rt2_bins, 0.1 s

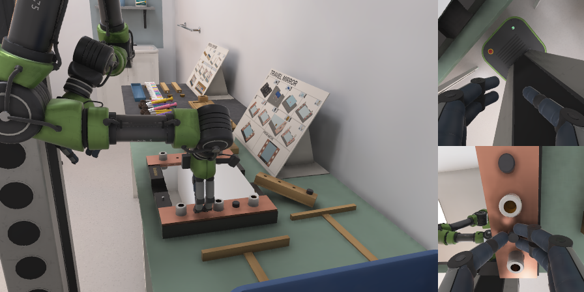R 266 -138 57, -2 8 -100, 0 -100 -8, 7, tips 0 -12 145, 12 12 146, -12 13 146. L 7 2 151, 4 0 -100, -75 -66 -3, 33, tips 0 25 145, 12 -24 147, -12 -24 146. Base. Camera 90 -871 505, 27 89 -37, 96 -28 3

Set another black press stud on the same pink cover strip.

0 128 128 128 128 128 128 241 128 125 129 128 130 129 128 130 129 128 128 128 128 128 128 190 128 128 128 128 128 128 128 128 128 128 128 128
